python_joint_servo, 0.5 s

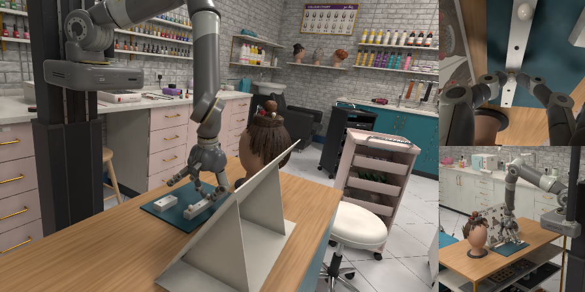R joints -21 60 -26 105 55 44 111, 564 54 52, -2 21 -98, -100 -8 0, 12, tips 0 -19 176, 30 125 157, 0 16 179, -30 125 157. Torso joints 870. Base. Camera 963 -597 454, -48 82 -30, 84 53 11
arm.servo_j([-0.365, 1.045, -0.448, 1.831, 0.960, 0.768, 1.931])
arm.gripper.move(0.012)
arm.move_thumb(0.000, -0.019, 0.176)
arm.move_index(0.030, 0.125, 0.157)
arm.move_middle(0.000, 0.016, 0.179)
arm.move_ring(-0.030, 0.125, 0.157)
torso.move(0.870)
base.move(0.000, 0.000, 0.000)

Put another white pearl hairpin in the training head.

arm.servo_j([-0.393, 0.981, -0.486, 1.852, 0.882, 0.816, 1.953])
arm.gripper.move(0.000)
arm.move_thumb(0.000, -0.012, 0.173)
arm.move_index(0.030, 0.113, 0.166)
arm.move_middle(0.000, 0.004, 0.173)
arm.move_ring(-0.030, 0.113, 0.166)
